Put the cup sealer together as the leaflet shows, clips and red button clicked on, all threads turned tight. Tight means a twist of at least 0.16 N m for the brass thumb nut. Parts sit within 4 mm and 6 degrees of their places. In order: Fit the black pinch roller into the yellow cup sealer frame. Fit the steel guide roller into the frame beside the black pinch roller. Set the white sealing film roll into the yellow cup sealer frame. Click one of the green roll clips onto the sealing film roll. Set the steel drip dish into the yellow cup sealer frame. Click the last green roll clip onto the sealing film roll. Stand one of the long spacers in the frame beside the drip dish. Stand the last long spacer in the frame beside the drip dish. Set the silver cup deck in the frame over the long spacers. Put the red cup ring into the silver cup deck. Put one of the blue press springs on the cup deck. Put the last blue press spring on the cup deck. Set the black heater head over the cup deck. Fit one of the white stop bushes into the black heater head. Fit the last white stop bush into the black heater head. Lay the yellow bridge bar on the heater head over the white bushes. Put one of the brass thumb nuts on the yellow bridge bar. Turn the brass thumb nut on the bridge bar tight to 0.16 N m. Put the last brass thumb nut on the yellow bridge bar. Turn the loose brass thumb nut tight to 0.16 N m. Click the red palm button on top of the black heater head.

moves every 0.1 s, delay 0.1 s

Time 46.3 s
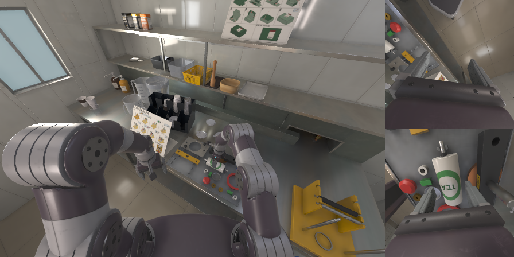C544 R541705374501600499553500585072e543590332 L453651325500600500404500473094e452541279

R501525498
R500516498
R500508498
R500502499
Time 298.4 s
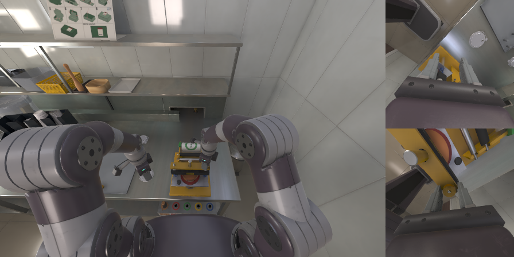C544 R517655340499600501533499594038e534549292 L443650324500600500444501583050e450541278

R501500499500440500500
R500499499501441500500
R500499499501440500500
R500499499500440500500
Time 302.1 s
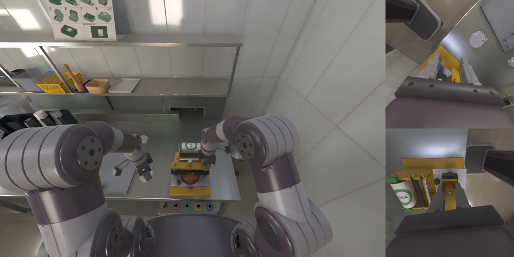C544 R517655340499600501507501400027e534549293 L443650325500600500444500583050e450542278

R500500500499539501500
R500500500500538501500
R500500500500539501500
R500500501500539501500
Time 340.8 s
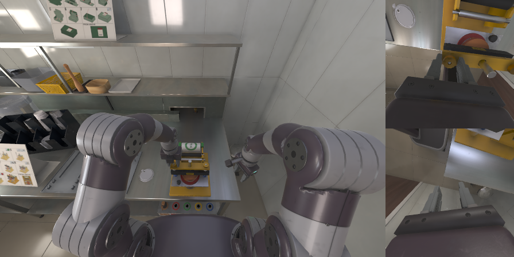C544 R556651324500600500459500591043e549543277 L474655340500600501600500494038e461548293

L500499499500459500500
L499499499500447500500
L499499499500443499500
L500499499500443499500
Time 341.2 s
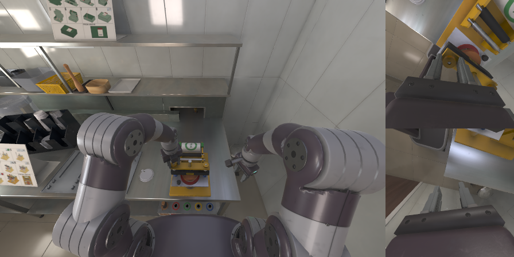C544 R556651324500600500459500591043e549543277 L474655340500600500586500552038e461548293

L500499499499443499500
L500499499499443500500
L500500499500443500500
L500500499500443500500
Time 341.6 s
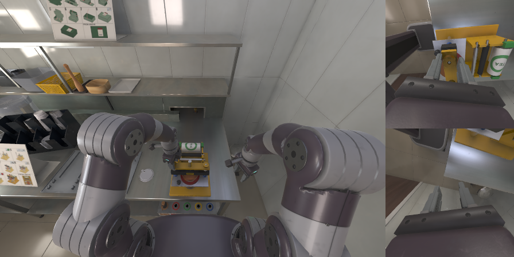C544 R556651324500600500459500591043e549543277 L474655340500600500518500598038e461548293

L499499498500443499500
L499499499500443499500
L500500499500443500500
L500499499500443500500
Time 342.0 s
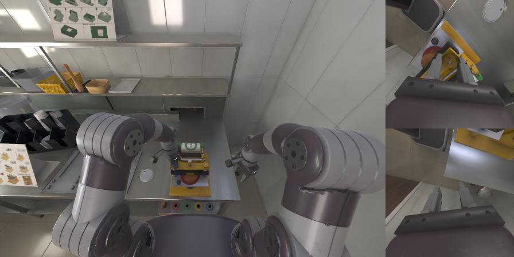C544 R556651324500600500459500591043e549543277 L474655340500600500438500579038e461548293

L500499499500443499500
L500499499500443499500
L499499499500443499500
L499499499500442499500
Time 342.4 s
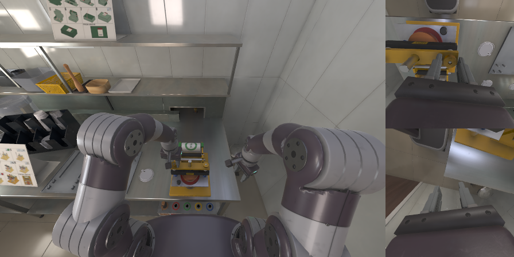C544 R556651324500600500459500591043e549543277 L474655340500600500400500506038e461548293

L500500499499443499500
L500500499499443500500
L500499499500443500500
L500499499500443500500
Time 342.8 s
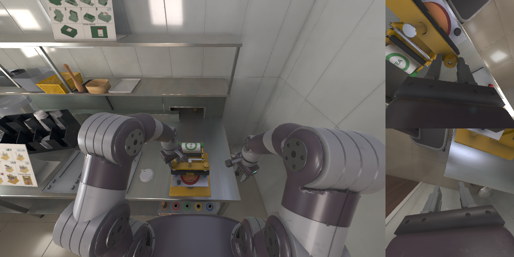C544 R556651324500600500459500591043e549543277 L474655340500600500429500429038e461548293

L500499499500443499500
L499499499500443499500
L499500498500444500500
L500500499500444500500
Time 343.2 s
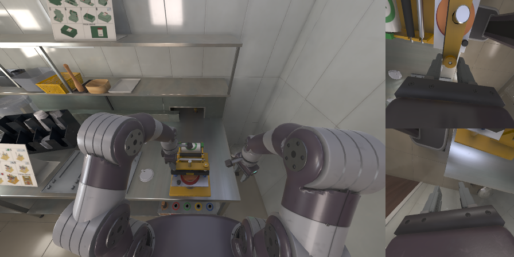C544 R556651324500600500459500591043e549543277 L474655340500600500506500400038e461548293

L500499499500444500462
L500499499500462500500
L499499499501484500500
hold
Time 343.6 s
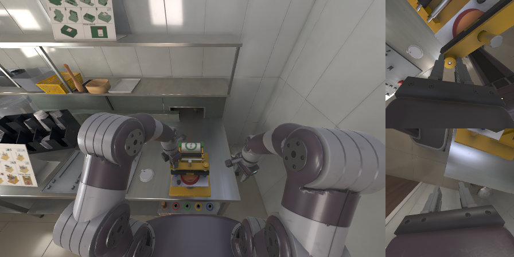C544 R556651324500600500459500591043e549543277 L474655340500600500566500425028e461548293

L500499499500502500500
L500499499500519500500
L500499499500541500500
L500499499500554500500
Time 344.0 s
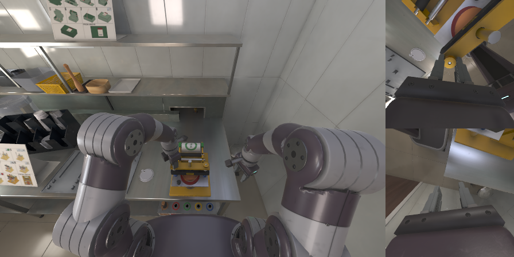C544 R556651324500600500459500591043e549543277 L474655340500600500550500414028e461548293

L499499499501557500500
L499499500501557500500
L499499500501557501500
L499499500501557501500
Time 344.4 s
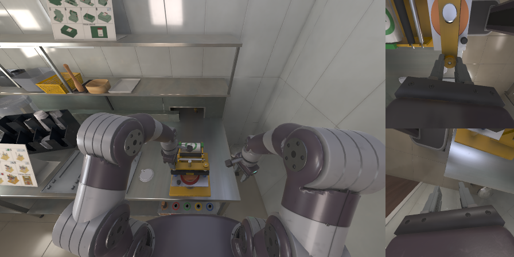C544 R556651324500600500459500591043e549543277 L474655340500600500470500405028e460548293

L500499500500558500500
L500499500500558500500
L500499500501557501500
L500499500501557501500
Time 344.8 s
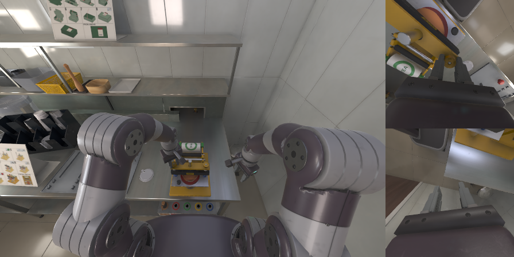C544 R556651324500600500459500591043e549543277 L474655340500600500408500460028e461548293

L500499500500557501500
L500499500500557500500
L500499500501557500500
L500499500501557500500
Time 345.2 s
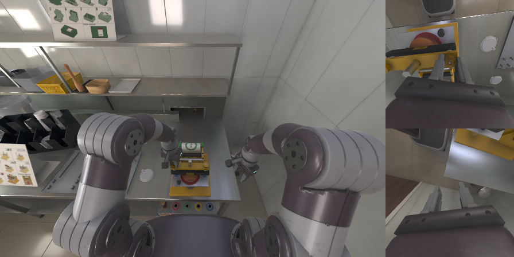C544 R556651324500600500459500591043e549543277 L474655340500600500409501542028e461548293

L500500500501557501500
L500500500501557501500
L500500500501557501500
L500500500501556501500
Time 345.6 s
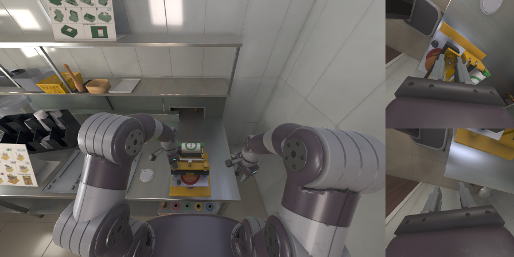C544 R556651324500600500459500591043e549543277 L474655340501600499471501596027e461548293

L500500500501557501500
L500500500501557500500
L500500500501558500500
L500500500501557500500
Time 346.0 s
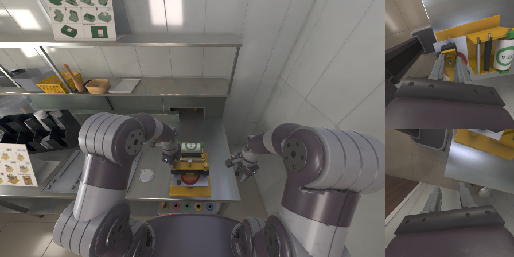C544 R556651324500600500459500591043e549543277 L474655340500600499553501585027e461548293

L500500500501557500500
L500500500501556500500
L500500500501556500500
L500500500501538500500
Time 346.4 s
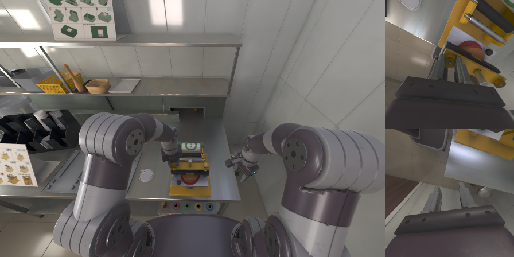C544 R556651324500600500459500591043e549543277 L474655340500600499598500518027e461548293

L500500500501516500500
hold
hold
L500500500501500500511
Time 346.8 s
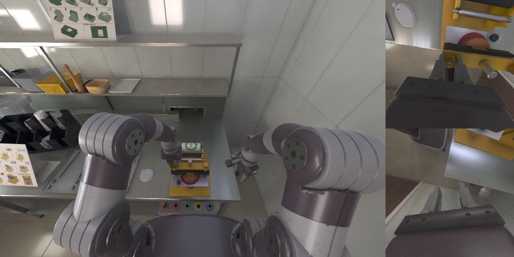C544 R556651324500600500459500591043e549543277 L474655340500600499600500493027e461548293

hold
hold
hold
L500499498500498500500
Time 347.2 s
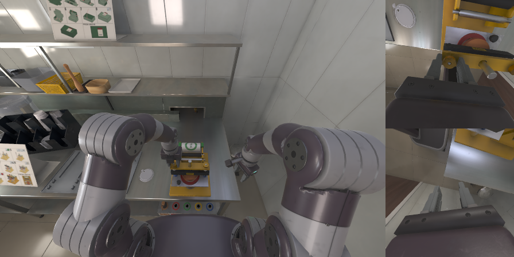C544 R556651324500600500459500591043e549543277 L474656340500600500600500493038e461548293

L499499498500481499500
L499499499500459499500
L500499499500446500500
L500499499500443500500
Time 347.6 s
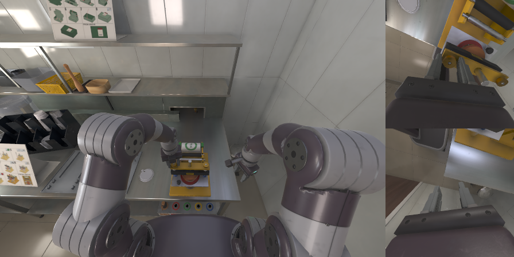C544 R556651324500600500459500591043e549543277 L474655340500600500595500533038e461548293

L500499499500443500500
L500499499500444500500
L500499499500443500500
L499500499500442499500
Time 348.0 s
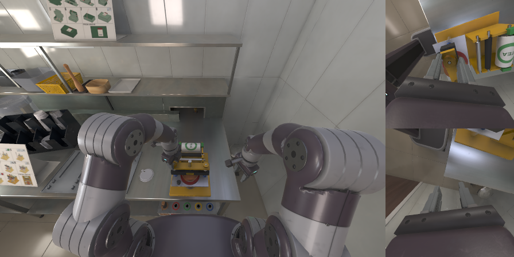C544 R556651324500600500459500591043e549543277 L474655340500600500538500593038e461548293

L499500499500444499500
L500499499500444500500
L500499499500443500500
L500499499500442499500
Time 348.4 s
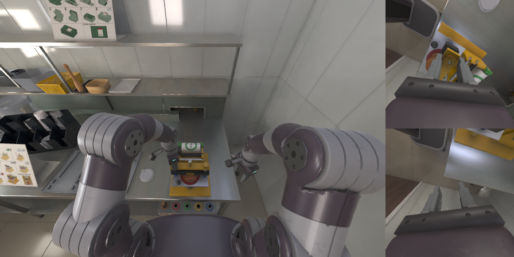C544 R556651324500600500459500591043e549543277 L474655340500600500457500590038e461548293

L499499499500442499500
L499499499500443499500
L500499499500443499500
L500500499499443499500
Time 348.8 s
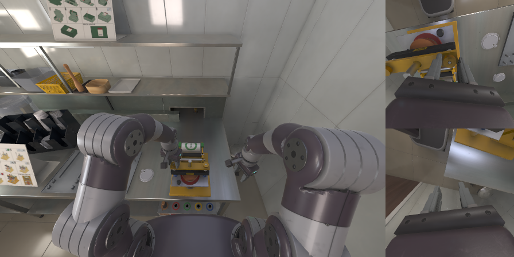C544 R556651324500600500459500591043e549543277 L474655340500600501404500527038e461548293

L500500499499443500500
L500499499500443500500
L500499499500443499500
L499499499500443499500
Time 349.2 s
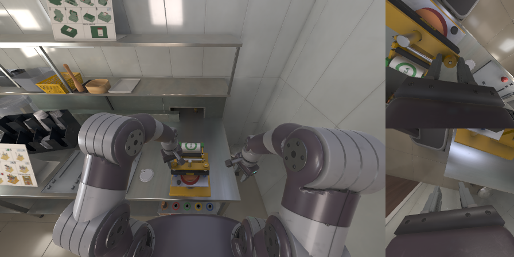C544 R556651324500600500459500591043e549543277 L474655340500600500416500446038e461548293

L499499499500443500500
L500499499500443500500
L500500499500443499500
L500500499500442499500
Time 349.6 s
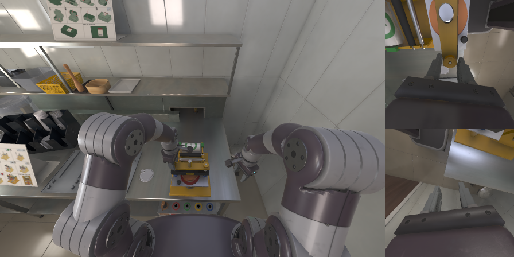C544 R556651324500600500459500591043e549543277 L474655340500600500485500401038e461548293

L499499499500443500500
L499499499500445500462
L500499499500462500500
L500499500501484500500
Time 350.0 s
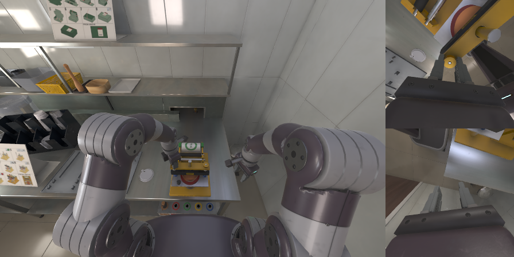C544 R556651324500600500459500591043e549543277 L474655340500600500561500421028e461548293

hold
hold
hold
L500499499500523500500
L500500499500545500500
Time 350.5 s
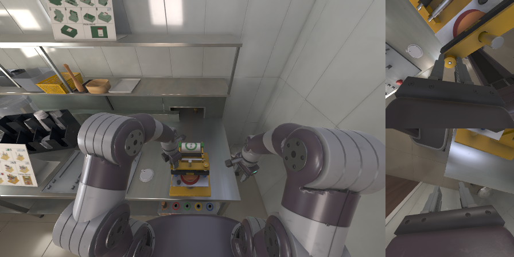C544 R556651324500600500459500591043e549543277 L474655340500600500566500425028e461548293

L500500500500554500500
L500500500501553500500
L500500500501553500500
L500500500501554501500
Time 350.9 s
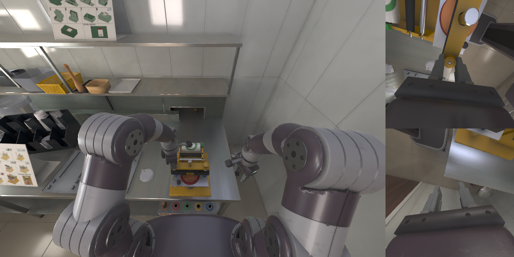C544 R556651324500600500459500591043e549543277 L474655340500600500510500401028e461548293

L500500500501555501500
L500500500500554500500
L500500500500554500500
L500500500500554500500
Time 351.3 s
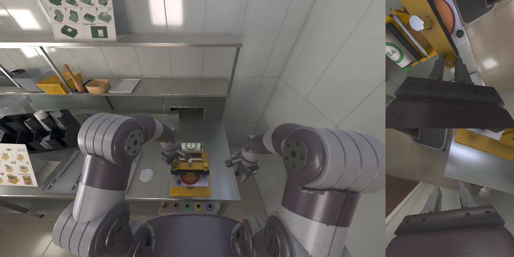C544 R556651324500600500459500591043e549543277 L474655340500600500428500430028e461548293

L500500500501554501500
L500500500501551501500
L500500500500541500500
L500499500500529500500
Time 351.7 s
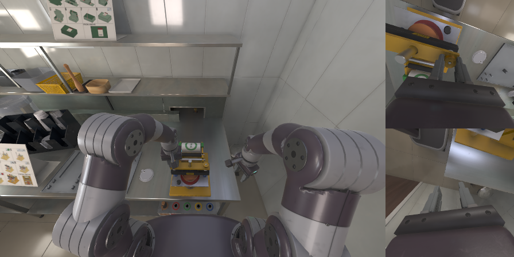C544 R556651324500600500459500591043e549543277 L474655340500600501400500501028e461548293

L500499499500522500500
L500499499500521500500
L500499499500521500500
L500499499500521500500
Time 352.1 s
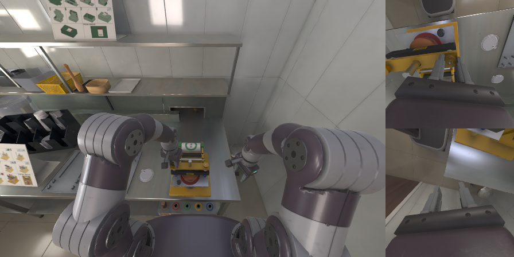C544 R556651324500600500459500591043e549543277 L474655340500600500407500538027e461548293

L500499499500520500500
L500499499500520501500
L500499499500521501500
L500499499501521500500
